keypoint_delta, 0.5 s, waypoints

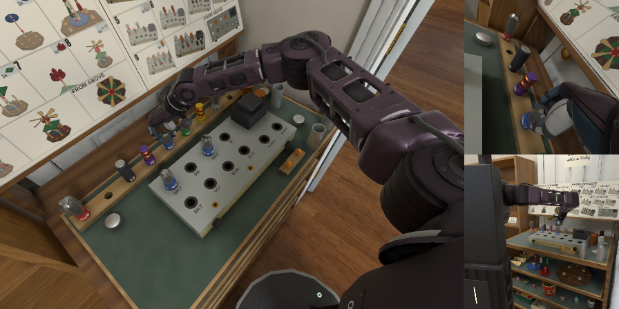R -198 543 433, 0 100 0, -100 0 0, 20, tips 13 22 104, 21 54 106, 4 55 105, -9 34 53, -17 33 47. Base. Camera 614, -1 83 56, 100 1 0

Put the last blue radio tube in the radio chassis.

R502480493484499501514499500t503528489i497483494m500486494r500500497l500500497 B500500500
